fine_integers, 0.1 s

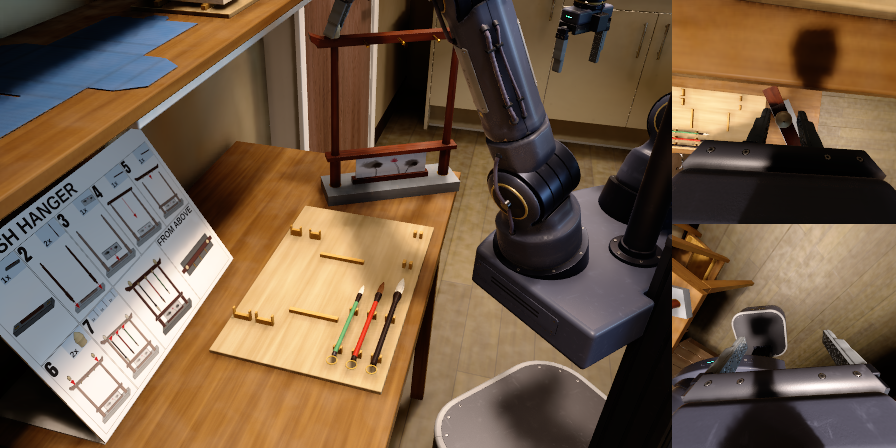R 369 -249 1039, 0 0 -100, 0 -100 0, 110. L 495 310 1171, 27 26 -93, 68 -73 0, 38. Base. Camera -481 884 1498, 71 -42 -57, -51 -86 -1
36897,-24881,103915,-31409,-1,33,11000,49463,30991,117075,-27493,-10794,-5346,3787,0,0,0

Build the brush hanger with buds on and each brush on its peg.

36889,-24881,103918,-31409,-1,17,11000,49446,30966,118401,-27493,-10797,-5343,3787,1,-2,0
